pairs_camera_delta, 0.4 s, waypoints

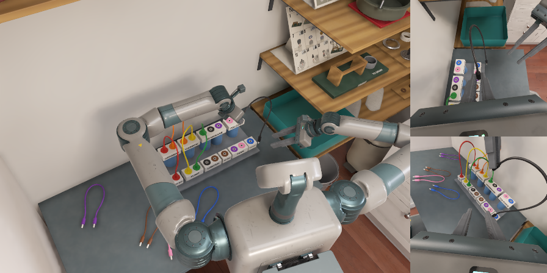R 297 17 1654, -70 26 66, 21 -81 55, 40. L 142 -72 1638, 35 27 90, 68 59 -44, 13. Base. Camera 1559, 3 -62 -78

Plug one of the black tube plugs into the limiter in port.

R: position x=-19 y=+11 z=+21 rotation rx=+0.5 ry=+0.2 rz=-0.1 | L: position x=+8 y=-6 z=+2 rotation rx=+0.3 ry=+0.0 rz=-0.1 grip=-13 | base forward=+0 left=+0 turn_left=+0.0
